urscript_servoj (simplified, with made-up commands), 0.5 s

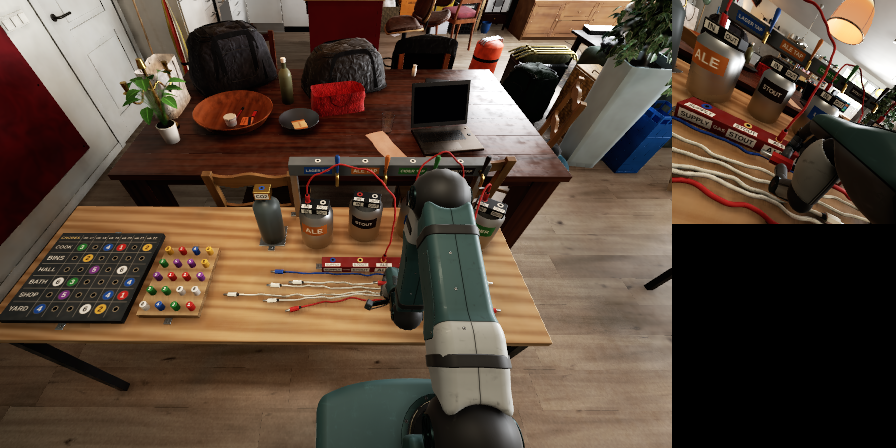R joints 2 65 129 -69 16, 506 10 79, 32 16 -93, 93 -26 27, 2, tips 18 34 106, 18 57 108, 7 45 63. Torso joints 801. Base. Camera 18 172 949, 65 -1 -76, -1 -100 0
servoj([0.0325, 1.1399, 2.2513, -1.1981, 0.2870])
rq_move(249)
set_thumb([0.018, 0.034, 0.106])
set_index([0.018, 0.057, 0.108])
set_middle([0.007, 0.045, 0.063])
set_torso([0.801])
set_base([0.000, 0.000, 0.0000])

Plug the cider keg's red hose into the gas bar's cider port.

servoj([0.0928, 1.0852, 2.2857, -1.2739, -0.1176])
rq_move(255)
set_thumb([0.022, 0.059, 0.090])
set_index([0.024, 0.034, 0.090])
set_base([0.000, 0.000, 0.0001])
